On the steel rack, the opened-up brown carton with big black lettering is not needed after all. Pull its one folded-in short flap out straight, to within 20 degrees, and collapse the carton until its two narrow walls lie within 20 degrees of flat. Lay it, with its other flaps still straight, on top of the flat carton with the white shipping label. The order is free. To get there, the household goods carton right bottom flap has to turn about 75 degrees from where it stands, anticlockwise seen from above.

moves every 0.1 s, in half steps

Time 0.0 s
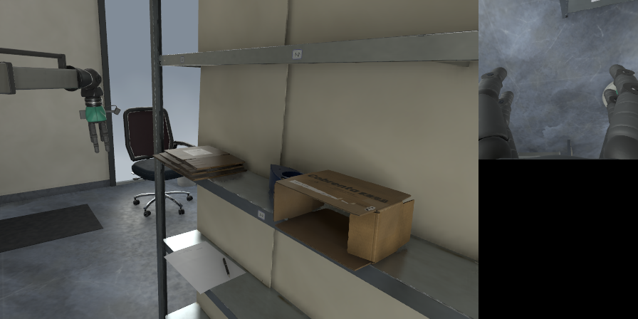C514 R367567551503600510548507412126t518426647i518574647m482574647r482426647e360506521

Rt500501500i500499500m500499500r500501500
R510500487502500499500t500509500i500491500m500491500r500509500
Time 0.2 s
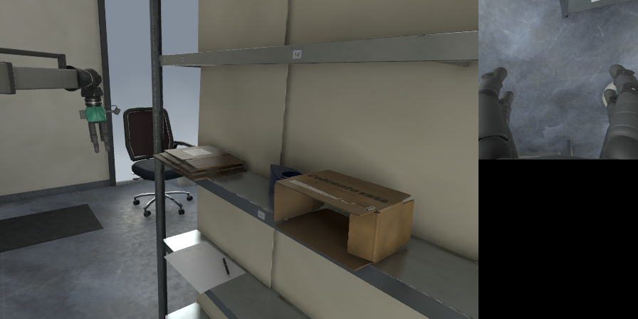C514 R367567551503599510548507412126t518427647i518573647m482573647r482427647e360506521

R527498470505502496500t500512500i500488500m500488500r500512500
R547496446509504494500t500511500i500489500m500489500r500511500
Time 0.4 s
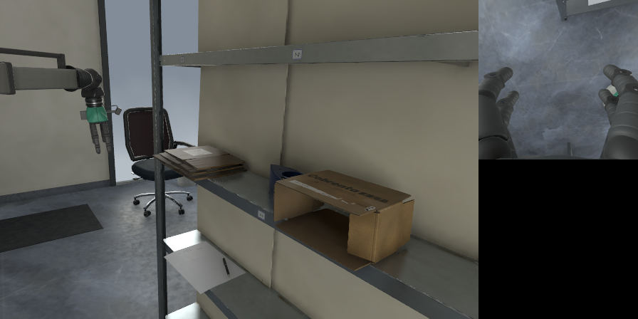C514 R371567546505599512547508412112t518436647i518564647m482564647r482436647e361506517

R564496429512504493500t500508499i500490499m500490499r500510499
R571494420511504491500t500506500i500489500m500489500r500511500
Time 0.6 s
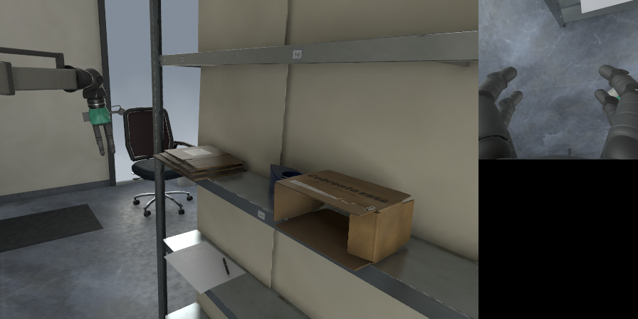C514 R379567538508598517546511412102t518441647i518558647m482558647r482442647e366506507

R573494419511504489500t500505500i500489500m500489500r500511500
R572492422513504488500t500506500i500488500m500488500r500512500
